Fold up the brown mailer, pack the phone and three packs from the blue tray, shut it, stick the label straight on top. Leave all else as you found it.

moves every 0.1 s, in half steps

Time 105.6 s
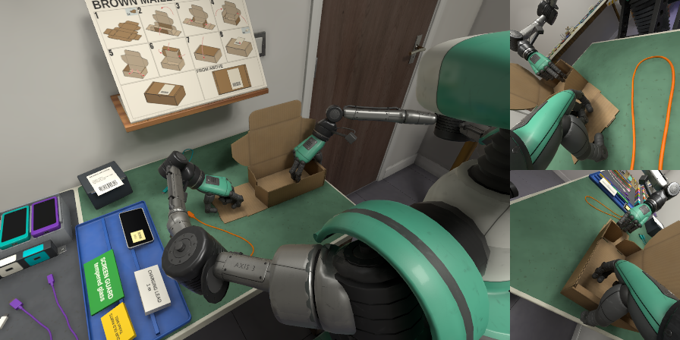C539 R544658434509599505412510453065t514507625i523587625m506586625r490540566l479539559e639600423 L476662399510599501402511486027t517483607i517425608m506456575r490460566l478461560e474609322

L506474505
R507516503 L509462506t498499499
Rt501500499m500502501 L517454510t498498499
Rm500503501 L527452517
Rm500504501 L538456522t498497499
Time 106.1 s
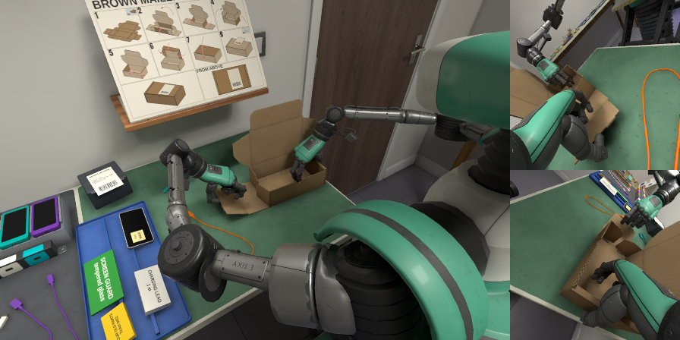C539 R545658434509599505412511453063t515506624i523584625m506584625r490540566l479539559e639600423 L480652401510599501402510485028t517484608i517425608m506456575r490460566l478461560e473607322

Ri500502501 L547464528t498497498
Rm500506501 L547474528t498496498
Ri500503501m500507501 L539482524
Rt500500501i500504501m500507501 L526494516
Ri501504500m500507501 L513498508
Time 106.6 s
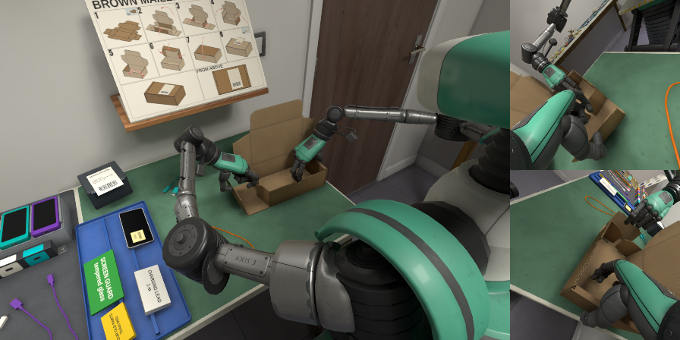C539 R545658435509599505412510453065t515506624i523585626m506586626r490540566l479539559e639600423 L488647405510599501402510486024t516480606i517425608m506456575r490460566l478461560e474606325

Ri501505500 Le498494501
Rm500506500
Ri501505499 L500502503
Rt499501500i501505499m500506500 Lt500501500
Ri500506500 L498500501
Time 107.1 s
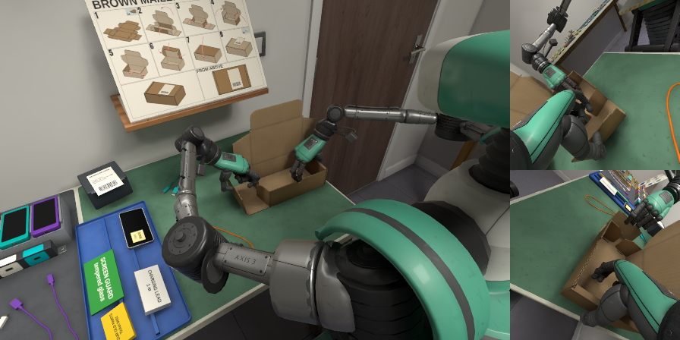C539 R545658435509599505412511453066t515506625i524586625m506588625r490540566l479539559e639600423 L489647405511599501402511486025t516481606i517425608m506456575r490460566l478461560e474605325

Ri500506500 L492488499
Rt500501500m500505501 L479482495500502500500t501500501
L456502483
L436536469t501500500
Ri501507499 L438568468t499500500
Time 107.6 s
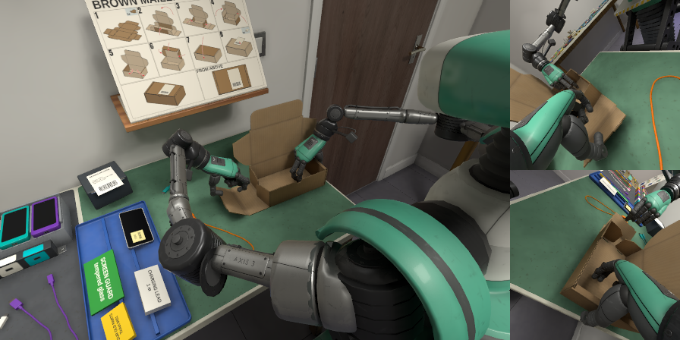C539 R545658435509599505412511453066t515506625i524586625m506589625r490540566l479539559e639600423 L479649401511599501401511487025t517481606i517425608m506456575r490460566l478461560e473605323

Rt500501499m500503501 L456580477
L489570495
Ri500504500 L518546512500498500500
L536514523501490494500
Rt500499501m500503502 L541492527503480490500e497506490
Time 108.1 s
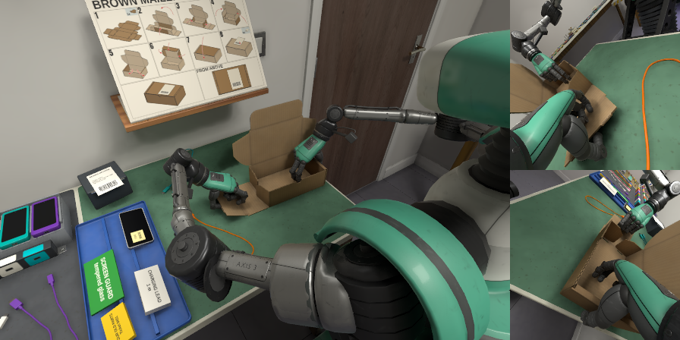C539 R545658435509599505412511453067t515507624i524590625m506588625r490540566l479539559e639600423 L481660402513599502402513482026t516481607i517425608m506456575r490460566l478461560e475610323

Ri500502501 L541478530503470488500
Ri500501501 L541474530503462488500t501500500
Rm500503502 L543474528503462488500
Rt500501500m500501501 L542468524504468492500
Rt501506500i499498500m500498500r500500499 L540460521501480502500
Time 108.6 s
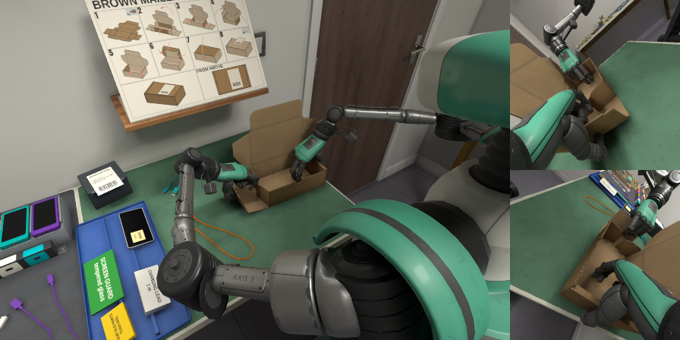C539 R545658434509599505412510453067t515506624i524589626m506587626r490540566l479539559e639600423 L491653408519598509413521456026t516482607i517425608m506456575r490460566l478461560e473612316

Rt501508500i499497500m500496499r500500497l500501498 L540456518494492512500t500499499
L546456523488500521500
Rt500506500i500497500m500497500r500500497l501500497 L553462529484502529500
Rt500506500r500500497l501500498 L559472531482500533500
Rt500504500i500498500l500500498 L558482532482500533500t501496499l501501500
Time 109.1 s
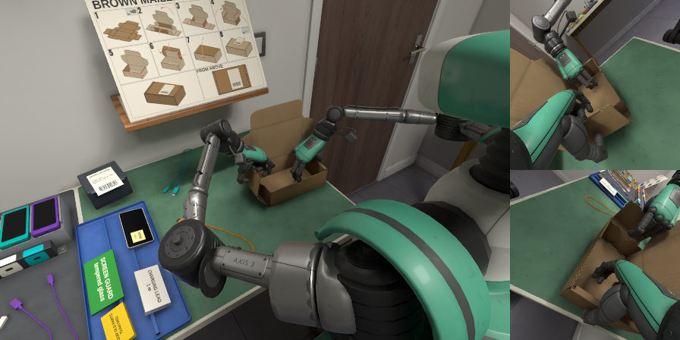C539 R545658435509599505412510453061t515509624i524588625m506583625r491540562l479539556e639600423 L502643413497600498412496453027t516483607i517425608m506456575r490460566l478460560e473605323

Rt500502500m500501500r500501498l500501498 L549490527484500526500t500496499e517470554
Rt500501500i500499500l500501499 L534496520488500518500t501497499l501501500
Rt500500501m500502500r499501500 L517498510494500509500t500497499
Rr499500501l500500501 L506498505498500504500
Rt501500500m500502500r500500502l500499502
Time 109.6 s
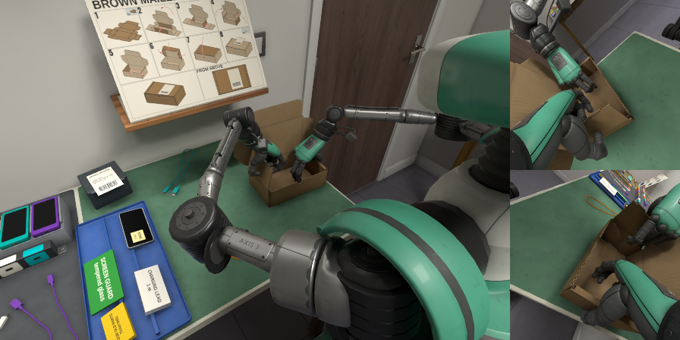C539 R545658435509599505412511453064t515507625i524589625m506584625r490541561l479540555e639600423 L507642416485598491413483454025t517480606i517425608m506456575r490460566l479461560e476601332

Rt500501500i499499501l500499502
Rr500500502
Rl500500502 L496492498502500499500t500499500
Rt500501500m500501500r500500502 L490480493502500496500t499500500
L478460486506500491500
L466444480507500485500
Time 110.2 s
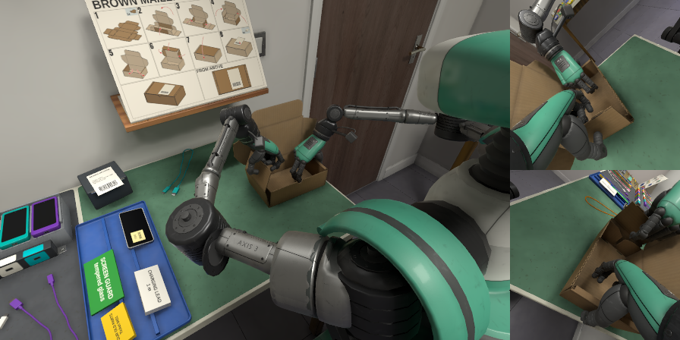C539 R545658434509599504412510453065t515507624i524588626m506586625r490541564l478539558e639600423 L506638415488599493412486454025t516480606i517425608m506456575r490460566l479461560e475600330

L452440475510500480500
L442450470512500476500t500501500
L439466470511500477500
L447478474509500481500
L464490484505500487500
